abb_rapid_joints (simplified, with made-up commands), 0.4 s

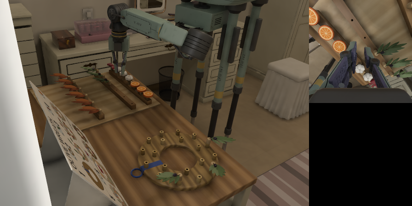R joints -44 109 68 128 62 95 52, 533 -144 137, 0 1 -100, 65 -76 -1, 17. Torso joints 590. Base. Camera 1293 722 672, -65 -55 -52, -67 74 5
MoveAbsJ [-44.2,109.3,68.4,127.5,61.7,94.8,51.6], v10, fine, tool0;
g_MoveTo 16.8;
Set_torso [589.6];
Set_base [0.0,0.0,0.0];

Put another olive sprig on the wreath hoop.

MoveAbsJ [-29.9,108.1,74.1,123.9,66.5,92.7,60.2], v300, fine, tool0;
Set_base [-0.2,-0.1,0.0];
